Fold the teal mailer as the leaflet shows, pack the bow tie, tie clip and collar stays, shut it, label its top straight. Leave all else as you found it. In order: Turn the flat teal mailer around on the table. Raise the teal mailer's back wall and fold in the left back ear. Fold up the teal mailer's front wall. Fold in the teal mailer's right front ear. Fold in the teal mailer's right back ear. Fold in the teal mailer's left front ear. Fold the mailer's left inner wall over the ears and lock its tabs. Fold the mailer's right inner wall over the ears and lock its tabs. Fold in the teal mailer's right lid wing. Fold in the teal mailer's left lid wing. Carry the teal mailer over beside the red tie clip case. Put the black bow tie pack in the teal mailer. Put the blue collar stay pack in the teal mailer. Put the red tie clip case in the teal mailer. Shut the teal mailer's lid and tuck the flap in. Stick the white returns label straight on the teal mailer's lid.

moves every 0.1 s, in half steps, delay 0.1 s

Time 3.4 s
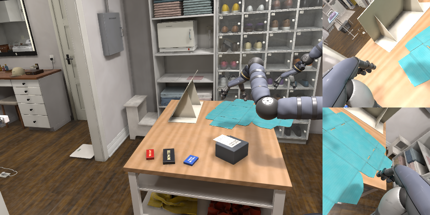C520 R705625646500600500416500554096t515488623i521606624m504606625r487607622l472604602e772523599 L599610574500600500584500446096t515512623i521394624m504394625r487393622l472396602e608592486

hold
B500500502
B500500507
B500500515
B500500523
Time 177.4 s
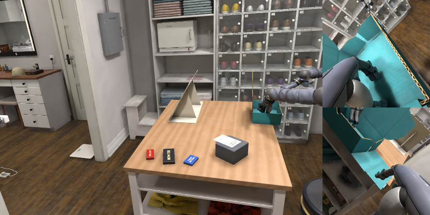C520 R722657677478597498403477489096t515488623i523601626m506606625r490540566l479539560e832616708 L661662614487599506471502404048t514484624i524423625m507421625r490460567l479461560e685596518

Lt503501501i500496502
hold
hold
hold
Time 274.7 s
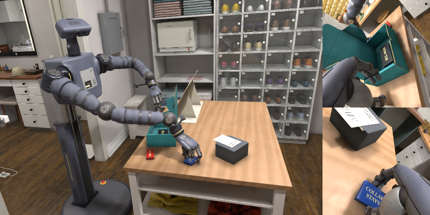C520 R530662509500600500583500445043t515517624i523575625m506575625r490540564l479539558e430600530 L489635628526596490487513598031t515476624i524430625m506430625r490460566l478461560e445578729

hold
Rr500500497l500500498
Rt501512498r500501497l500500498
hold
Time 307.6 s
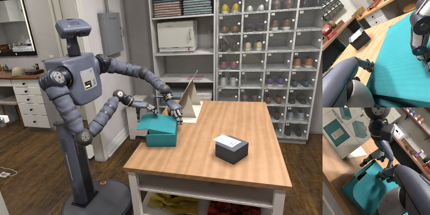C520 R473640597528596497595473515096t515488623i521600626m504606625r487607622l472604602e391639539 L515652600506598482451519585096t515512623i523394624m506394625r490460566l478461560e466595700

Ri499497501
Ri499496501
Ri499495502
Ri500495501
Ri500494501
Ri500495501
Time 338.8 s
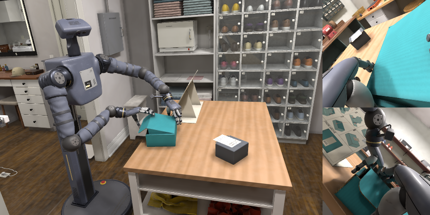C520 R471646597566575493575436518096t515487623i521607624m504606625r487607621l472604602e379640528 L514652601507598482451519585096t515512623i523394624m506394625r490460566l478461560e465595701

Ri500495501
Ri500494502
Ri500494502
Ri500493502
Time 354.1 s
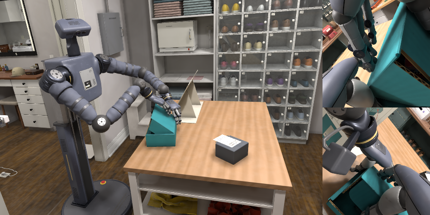C520 R491635595496600501599504516085t518507628i521607624m504607625r487607621l473598605e418620539 L513652601507598481451520585096t515518619i524395624m506394625r490460566l478461560e464595702

Ri500489503m500502499 Li501502500
Rt498508501 Li501503501
Li501503501
Rm499500500 Li501504501
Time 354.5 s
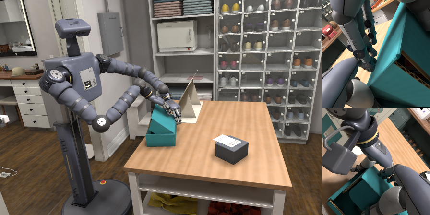C520 R491635596496600501599504516087t517507627i520607623m504609624r487607621l473598605e418620539 L513652601507598481451520585096t514518620i524397625m506394625r490460566l478461560e465595702

Li501505501
Li501505501
Rt499507500 Li501505501
Li500506502
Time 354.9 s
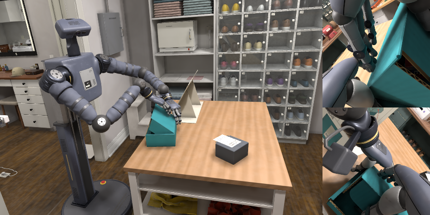C520 R491635596496600501599504517086t517508628i520607623m503609624r487607621l473599605e418620539 L513652601507598481451520585096t514518620i523399625m506394625r490460566l478461560e465595702

Li500506502
Rt500507501 Li500507502
Li500508502
Li501508502
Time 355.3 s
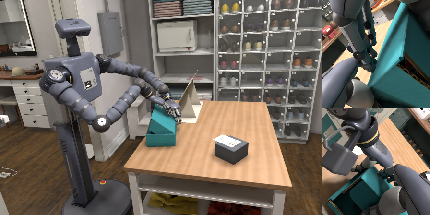C520 R491635596496600501599504517085t517508628i520607624m503609624r487607621l473599605e418620539 L513652601507598481451520585096t514518620i523400626m506394625r490460566l478461560e465595702

Li501508502
Li501509502
hold
Rt500507500
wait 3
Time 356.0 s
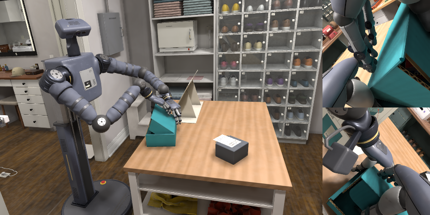C520 R491635595495600501599504517085t518508628i520607623m503609624r487607621l473599605e418620539 L513652601507598481451520585096t514518620i523401626m506394625r490460566l478461560e465595702

Rt500506501
Lt501499501
hold
hold
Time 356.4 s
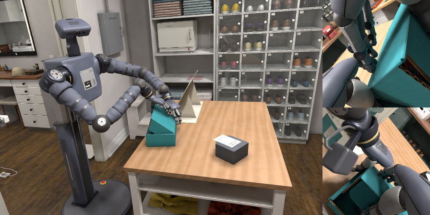C520 R491635595495600501598504517086t518507628i520607623m503609624r487607621l472599605e418620539 L513652601507598481451520585096t514518620i523401626m506394625r490460566l478461560e465595702

Lt501499500
Lt501498500
hold
Li501507501
Rt499508501
Li501507502
hold
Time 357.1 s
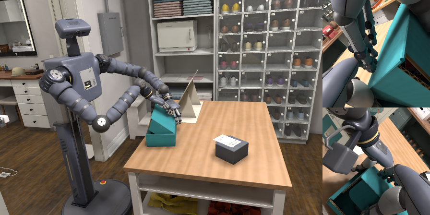C520 R491635595495600502598504517087t518507628i520607623m503609624r487607621l472599605e418620539 L513652601507598481451520585096t515518619i523402626m506394625r490460566l478461560e465595702

Li501507502
Rt499508500
Li501508501
Li501507501
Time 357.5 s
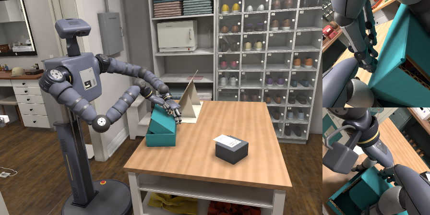C520 R491635596495600501598504517086t518508628i520607623m503609624r487607621l472599605e418620539 L513651601507598481451520585096t515518619i523400626m506394625r490460566l478461560e465595702

Li501506501
Lt500498501i501507502
hold
Rt499506501
Li501506501
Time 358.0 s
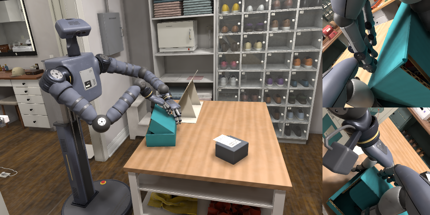C520 R491635596495600501598504517084t518509627i520606624m503609624r487607621l472599605e418620539 L513652601507598481451520585096t515518619i524400626m506394625r490460566l478461560e465595702

hold
hold
Li501505501
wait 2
Li500505501
Li500506501
Rt500508501i500489503
hold
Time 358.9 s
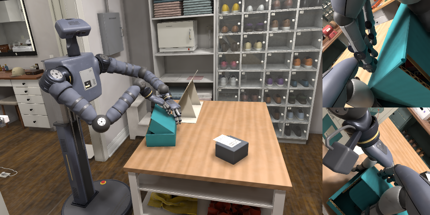C520 R491635596495600501598504517086t517507628i520607623m503609624r487607621l472599605e418620539 L513652601507598481451520585096t515518620i523401626m506394625r490460566l478461560e465595702

Lt500498500
Li501506501
Lt500498501i501507502
hold
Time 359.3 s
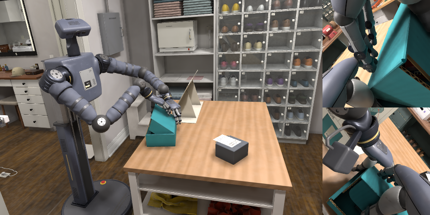C520 R491635596495600501598504517086t518508628i520607623m503609624r487607621l472599605e418620539 L513652601507598481451520585096t514519618i523402626m506394625r490460566l478461560e465595702

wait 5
Li501507501
hold
Rt499508500 Lt501498501
Li501508502
hold
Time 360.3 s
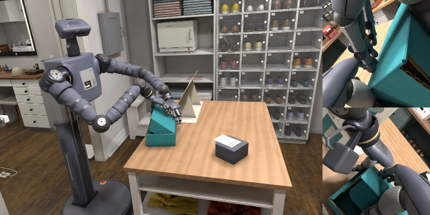C520 R491635596495600501598504517085t518508628i520607623m503609624r487607621l472599605e418620539 L513652601507598481451520585096t514518619i523402626m506394625r490460566l478461560e465595702

hold
Ri500489503 Li501507501
Rt499506501 Li501506501
hold
Li501507502
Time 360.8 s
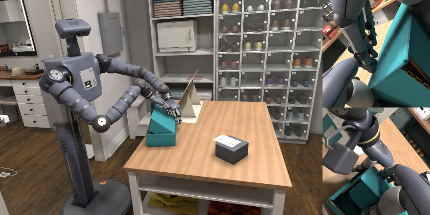C520 R491635596495600501598504517085t517508628i520606624m503609624r487607621l472599605e418620539 L513652601507598481451520585096t514518619i523402626m506394625r490460566l478461560e465595702

hold
Li501507501
Li502506501
hold
Li502504501
hold
Li501505501
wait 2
Rt500508500
hold
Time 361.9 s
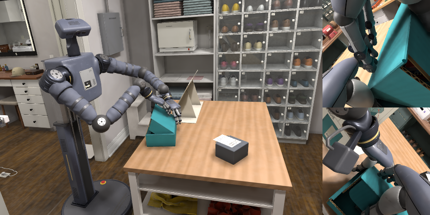C520 R491635596495600502598504517086t518507628i520607623m503609624r487607621l472599605e418620539 L513652601507598481450520585096t514518620i524401626m506394625r490460566l478461560e465595702

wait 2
Li500506501
Ri501489503
Rt499506501
R500508496498500504500t497486497i501491503m501489501r501490501l500495502
